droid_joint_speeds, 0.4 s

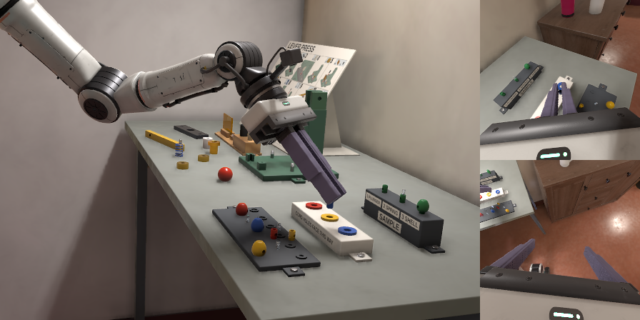R joints 57 124 -19 143 -61 78 44, 285 -359 319, 43 -3 -90, -16 -99 -4, 128. L joints 42 15 -34 83 -145 64 0, 665 60 79, 60 -40 -69, -55 -83 0, 9. Torso joints 342. Base. Camera 530 -786 325, -1 97 -24, 100 2 6

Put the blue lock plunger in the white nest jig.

[0.00, 0.00, 0.01, 0.00, 0.00, 0.00, 0.00, 0.00, 0.08, -0.24, -0.16, -0.27, -0.51, -0.10, 0.58, 0.94, -0.001, 0.000, 0.000, 0.000]
